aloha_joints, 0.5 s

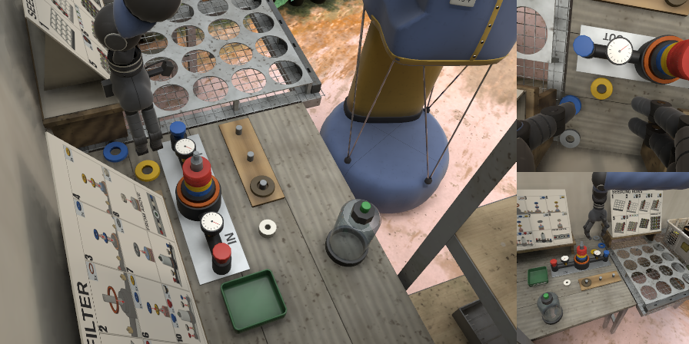R joints -13 129 -11 80 -70 42 66, 580 -883 162, 0 1 -100, 93 37 0, 71, tips 0 -47 176, 15 46 178, -15 46 178. Torso joints 455. Base. Camera 1248 -737 981, -56 9 -82, 7 100 7
[-0.232, 2.247, -0.197, 1.390, -1.218, 0.730, 1.159, 0.46, 0.000, -0.047, 0.176, 0.015, 0.046, 0.178, -0.015, 0.046, 0.178, 0.455, 0.000, 0.000, 0.000]

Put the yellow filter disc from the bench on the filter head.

[-0.246, 2.156, -0.174, 1.436, -1.189, 0.620, 1.306, 0.46, 0.000, -0.047, 0.177, 0.015, 0.046, 0.178, -0.015, 0.046, 0.178, 0.455, 0.000, 0.000, 0.000]
